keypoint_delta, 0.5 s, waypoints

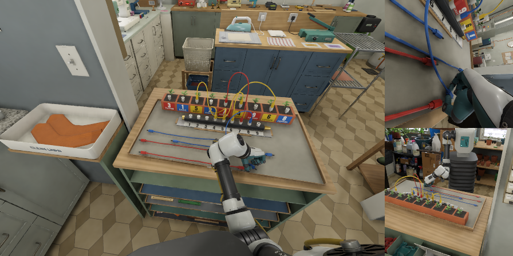R 266 632 364, 31 87 -38, 71 5 70, 2, tips 17 33 106, 18 58 107, 7 43 74, -10 40 66, -21 39 59. Base. Head -12 45. Camera 644, 0 72 69, 100 0 0

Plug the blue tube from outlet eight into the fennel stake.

R499491500504501502498500495t502515493i503486493m500500494r500500496l501500495 B500500500
